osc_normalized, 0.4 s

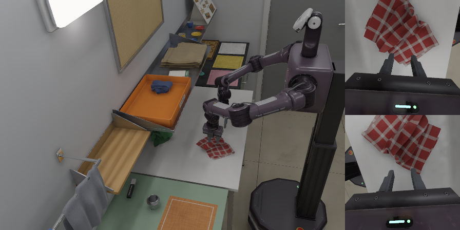R 481 -25 97, 4 25 -97, 99 -14 1, 39. L 501 125 97, -2 -14 -99, -99 14 0, 39. Base. Camera 258 1483 1324, 27 -76 -59, -96 -28 -8

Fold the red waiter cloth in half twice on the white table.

[0.059, -0.083, 0.007, -0.035, -0.003, 0.424, 0.23, -0.196, -0.019, 0.006, -0.007, 0.007, 0.413, 0.23, 0.000, 0.000, 0.000]
